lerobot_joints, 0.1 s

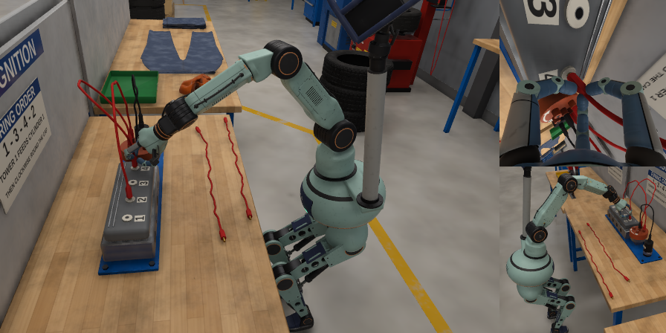R joints -15 25 84 -53 35 73, 673 72 164, 63 -26 -73, 68 -27 68, 12, tips 0 -18 132, 12 7 133, -9 5 133. Torso joints 158. Base. Camera 514 1176 834, -17 -82 -54, -98 16 6
{"j1.pos": -15.0, "j2.pos": 24.9, "j3.pos": 83.8, "j4.pos": -52.6, "j5.pos": 34.6, "j6.pos": 73.3, "grip.pos": 8, "thumb_x.pos": 0.0, "thumb_y.pos": -18.1, "thumb_z.pos": 131.6, "index_x.pos": 11.5, "index_y.pos": 7.0, "index_z.pos": 132.8, "middle_x.pos": -9.1, "middle_y.pos": 5.0, "middle_z.pos": 133.1, "t1.pos": 157.6, "forward.pos": 0.0, "left.pos": 0.0, "turn_left.pos": 0.0}

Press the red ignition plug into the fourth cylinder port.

{"j1.pos": -14.8, "j2.pos": 25.2, "j3.pos": 83.7, "j4.pos": -52.9, "j5.pos": 34.2, "j6.pos": 73.7, "grip.pos": 0, "thumb_x.pos": 0.0, "thumb_y.pos": -7.1, "thumb_z.pos": 125.6, "index_x.pos": -3.5, "index_y.pos": -2.0, "index_z.pos": 120.8, "middle_x.pos": 6.9, "middle_y.pos": -4.0, "middle_z.pos": 120.1, "t1.pos": 157.6, "forward.pos": 0.2, "left.pos": 0.0, "turn_left.pos": 0.0}
